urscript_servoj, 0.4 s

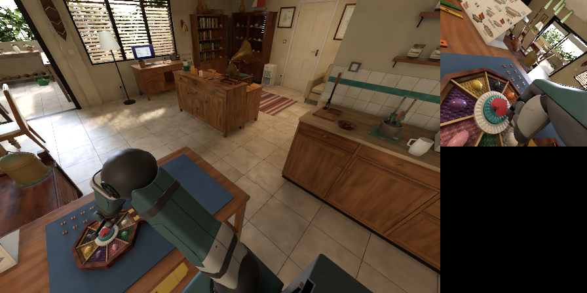R joints -21 38 108 -3 0, 595 222 931, 0 0 -100, 93 36 0, 0, tips 21 44 80, 17 48 125, 6 44 75. Torso joints 685. Base. Camera 2 113 1650, 57 -55 -61, -70 -72 0
servoj([-0.3666, 0.6601, 1.8910, -0.0516, -0.0008])
rq_move(255)
set_thumb([0.021, 0.044, 0.080])
set_index([0.017, 0.048, 0.125])
set_middle([0.006, 0.044, 0.075])
set_torso([0.685])
set_base([0.000, 0.000, 0.0000])

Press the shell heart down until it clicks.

servoj([-0.3649, 0.6501, 1.8776, -0.0280, -0.0022])
set_index([0.017, 0.049, 0.125])
